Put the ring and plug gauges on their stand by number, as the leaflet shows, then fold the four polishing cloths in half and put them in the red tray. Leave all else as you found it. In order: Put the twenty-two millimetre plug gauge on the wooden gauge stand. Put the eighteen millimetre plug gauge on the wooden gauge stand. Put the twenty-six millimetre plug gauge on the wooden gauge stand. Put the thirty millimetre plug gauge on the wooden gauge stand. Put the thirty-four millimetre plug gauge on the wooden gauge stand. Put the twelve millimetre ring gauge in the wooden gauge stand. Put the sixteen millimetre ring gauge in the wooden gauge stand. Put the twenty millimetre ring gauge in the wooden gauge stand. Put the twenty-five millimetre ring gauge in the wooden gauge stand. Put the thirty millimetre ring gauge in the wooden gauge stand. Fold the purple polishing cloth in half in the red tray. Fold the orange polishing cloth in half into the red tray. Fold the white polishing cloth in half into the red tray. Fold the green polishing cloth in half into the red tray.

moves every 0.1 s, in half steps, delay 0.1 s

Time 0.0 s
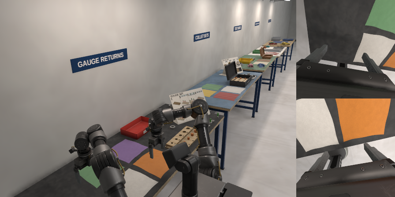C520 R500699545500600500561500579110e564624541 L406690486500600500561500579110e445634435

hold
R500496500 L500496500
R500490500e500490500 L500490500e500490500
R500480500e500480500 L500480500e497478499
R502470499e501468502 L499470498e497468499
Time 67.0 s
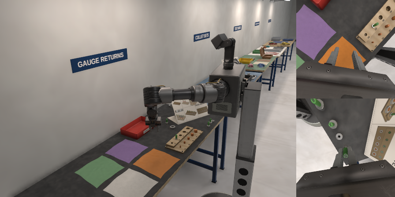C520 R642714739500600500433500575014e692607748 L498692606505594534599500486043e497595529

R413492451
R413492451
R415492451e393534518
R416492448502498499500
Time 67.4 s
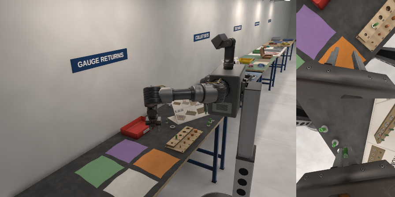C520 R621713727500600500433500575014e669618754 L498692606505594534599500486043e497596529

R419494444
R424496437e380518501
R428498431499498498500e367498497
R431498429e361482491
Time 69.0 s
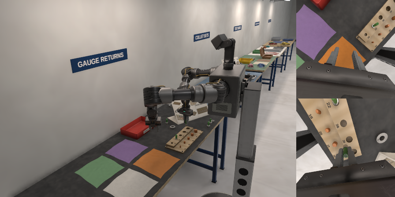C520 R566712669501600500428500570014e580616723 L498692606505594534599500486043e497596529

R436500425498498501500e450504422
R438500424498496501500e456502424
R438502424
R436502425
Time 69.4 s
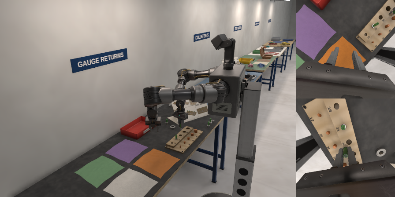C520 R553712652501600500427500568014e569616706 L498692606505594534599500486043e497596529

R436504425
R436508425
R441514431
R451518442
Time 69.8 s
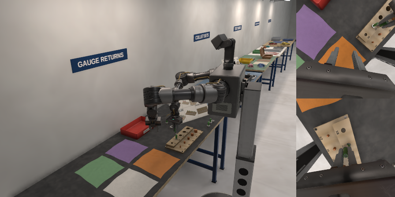C520 R539714637501600500427501568014e562618688 L498692606505594534599500486043e497596529

R468530462
R486542485
R497538499
R501526502
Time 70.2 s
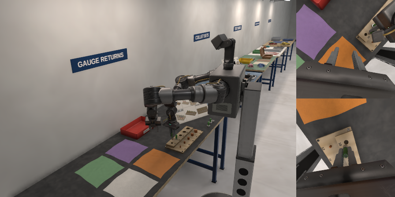C520 R533721630500600500427500568014e560623676 L498692606505594535599500486043e497596529

R501514502
hold
hold
hold
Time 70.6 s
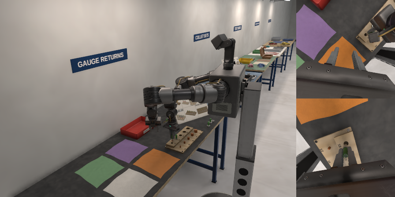C520 R533723630500600500427500568014e561625676 L498692606505594534599500486043e497596529

hold
hold
hold
R498504501
R497508499
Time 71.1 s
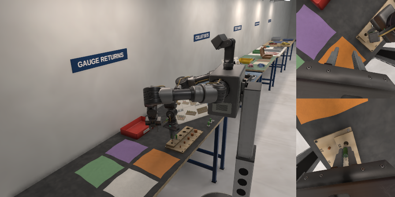C520 R533723630500600500427500568014e561625676 L498692606505594534599500486043e497596529

R496512497
R497510499
R498508501
R500506500
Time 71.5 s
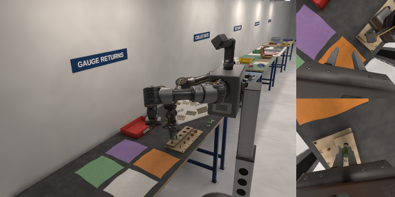C520 R532726630500600500427500568014e561627675 L498692606505594535599500486043e497596529

hold
hold
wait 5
R500502500
R500506500
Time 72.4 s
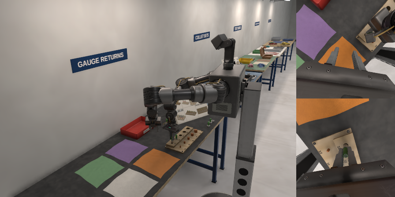C520 R532726630500600500427500568014e561627674 L498692606505594535599500486043e497596529

R500508500
R500508500
R500506500
R500506500
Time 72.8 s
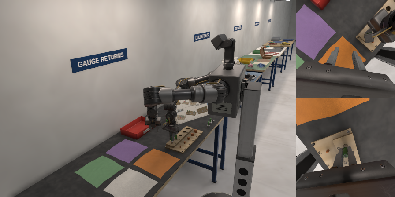C520 R532728630500600500427500568014e561628674 L498692606505594535599500486043e497596529

hold
hold
hold
R500504500
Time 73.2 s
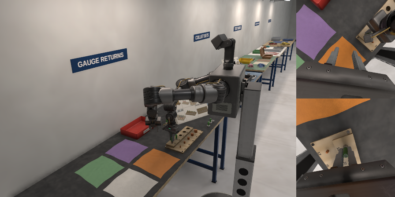C520 R532729630500600500427500568014e561629674 L498692606505594535599500486043e497596529

R501510502
R502510499
R500508500
R500508500
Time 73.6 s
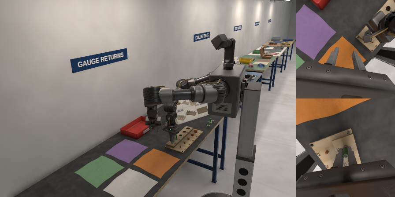C520 R532730630500600500427500568014e562630673 L498692606505594534599500486043e497596529

hold
R502502499
hold
hold
R501500502
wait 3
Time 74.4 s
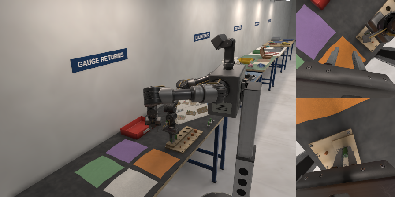C520 R532731630500600500427500568014e562631673 L498692606505594535599500486043e497596529

hold
R500500500500500500531
hold
hold
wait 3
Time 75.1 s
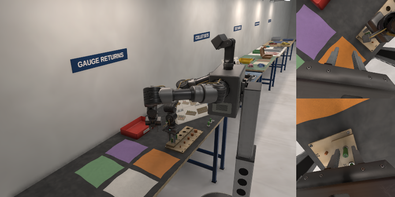C520 R532731630500600500427500568044e562631673 L498692606505594535599500486043e497596529

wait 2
R500490500
R500476500
R500458500
R499444503
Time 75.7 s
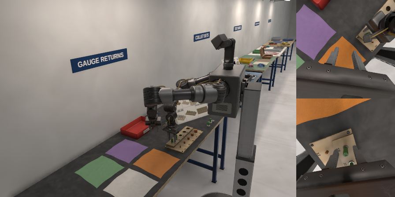C520 R532729630500600500427500568045e561629674 L498692606505594535599500486043e497596529

R499438516502502499500
R499442534502508499500
R498460559500518500500
R495482580499524498500
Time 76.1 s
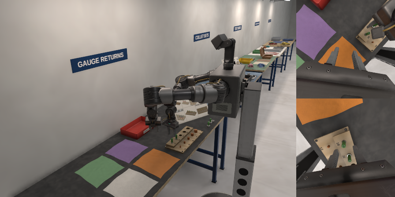C520 R532716634500600501430499571045e561621683 L498692606505594535599500486043e497596529

R494494592499526498500e517486570
R496496596500528500500
R495496594500528500500
R495496594500528500503
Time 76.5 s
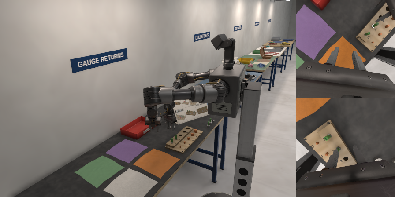C520 R531714651500600500443500582045e564619694 L498692606505594535599500486043e497596529

R493496595500528500500
R493498595500528500500
R493498595500528500500
R494496597500528500500
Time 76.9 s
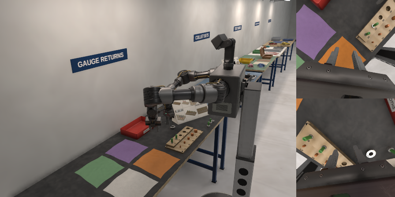C520 R530714671500600500461500592048e570618707 L498692606505594535599500486043e497596529

R495496594500526500500
R495496594502526499500e528490539
R495498594502528499500e526490534
R497500593500528500503e522494531
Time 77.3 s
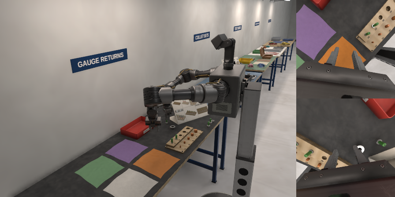C520 R529713691501600500480500598048e576618717 L498692606505594535599500486043e497596529

R501510591501520502500
R502516590501514502500
R509526585
R510528578
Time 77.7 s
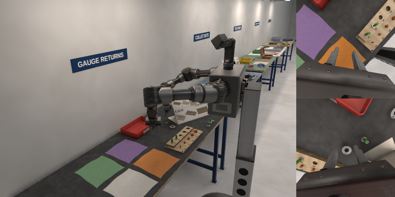C520 R528715710500600500495500600051e581618723 L498692606505594535599500486043e497596529

R510526566
R508522552
R505516538
R503510525
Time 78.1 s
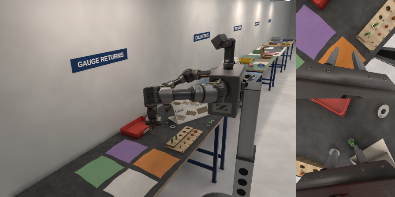C520 R530720725500600500496500600051e583621725 L498692606505594534599500486043e497596529

R502506513
hold
hold
hold
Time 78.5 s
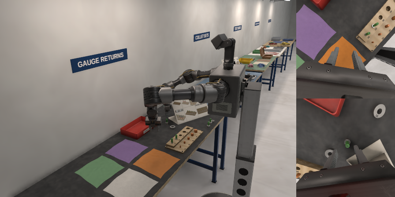C520 R531722728500600500496500600051e584622725 L498692606505594534599500486043e497596529

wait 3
R501506502500500500497
R501516502500502500491
R499532503
R498542505500500500496
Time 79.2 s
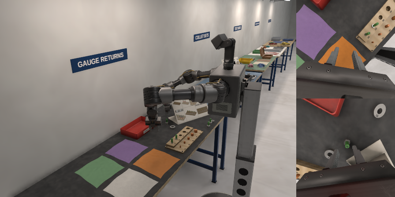C520 R531723728500600500496500600042e584623725 L498692606505594535599500486043e497596529

R498544505
R498542505
R499532503
R499520503
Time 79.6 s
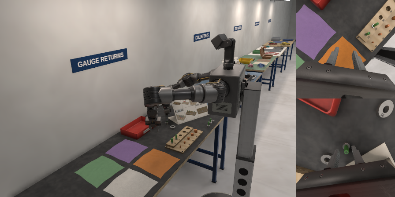C520 R530732729500600500496500600038e581630720 L498692606505594534599500486043e497596529

R499508503
R501504502500502500497
hold
hold
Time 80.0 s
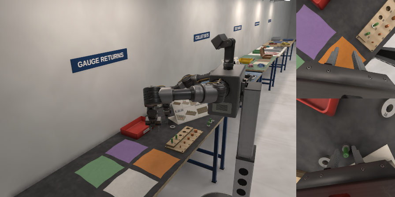C520 R530735730500600500497500600038e581632718 L498692606505594535599500486043e497596529

hold
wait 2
R500498500500500500492
hold
R500500500500500500492
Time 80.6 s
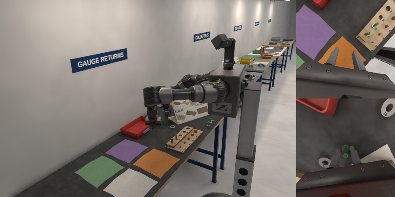C520 R530735730500600500497500600027e581632718 L498692606505594534599500486043e497596529

hold
R502500499500500500492
hold
R500500500500500500494
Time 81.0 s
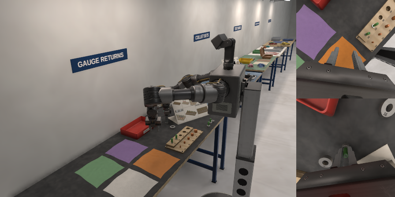C520 R530735730500600500497500600014e581632718 L498692606505594534599500486043e497596529

hold
R500500500500500500494
hold
hold
R500490500
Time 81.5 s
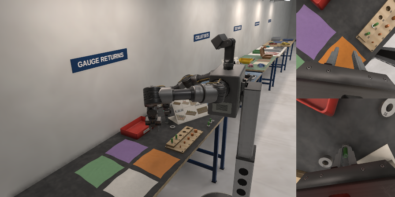C520 R530735730500600500497500600014e581632718 L498692606505594535599500486043e497596529

R501476497
R500458496
R499446489e510454529
R505442473e513450531
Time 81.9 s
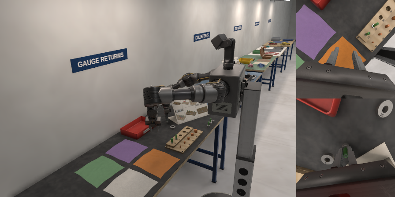C520 R530729729500600500497500600014e582629721 L498692606505594534599500486043e497596529

R511448450e514458529
R515460432
R519470421
R524476417500496500500
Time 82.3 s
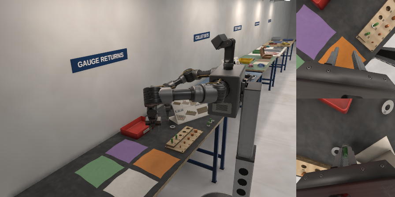C520 R533719718500600500497500600014e584621727 L498692606505594534599500486043e497596529

R525482416500492500500
R529490414499486498500
R531496413497480499500
R531498413498476501500e486502485
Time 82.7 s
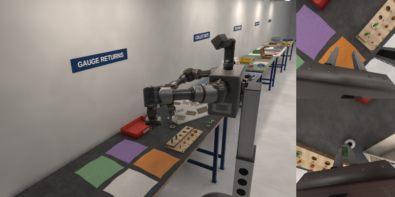C520 R538716700500600501490499599014e585620727 L498692606505594534599500486043e497596529

R532498415500476500500e480502478
R532498415499478498500e479504475
R533500414499478498500e477508471
R533498414500476500500e474508466
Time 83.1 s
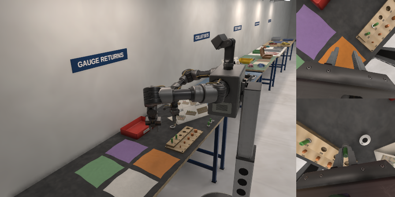C520 R544716682500600500473500596014e581620723 L498692606505594534599500486043e497596529

R532500415500476500500e472510461
R530502421500478500500e471504459
R529506428500482500500e466492454
R521516447500488500500e474498461
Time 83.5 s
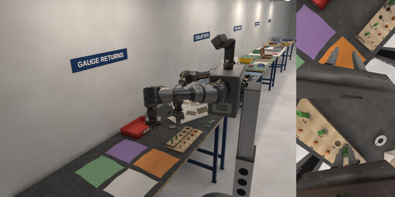C520 R551717665500600500458500591014e576622715 L498692606505594534599500486043e497596529

R514528469e488514475
R508530485
R504522496
R502512499
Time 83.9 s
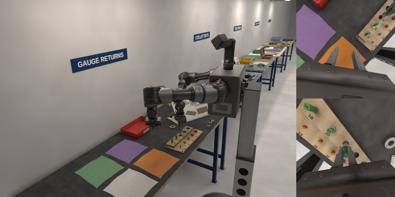C520 R554722659500600500455500589014e572625709 L498692606505594534599500486043e497596529

R502504499
hold
hold
hold
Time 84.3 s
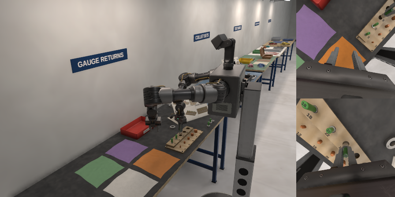C520 R554723659500600500455500589014e572625709 L498692606505594535599500486043e497596529

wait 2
R500504500
R498508501
R498512501
R500512500
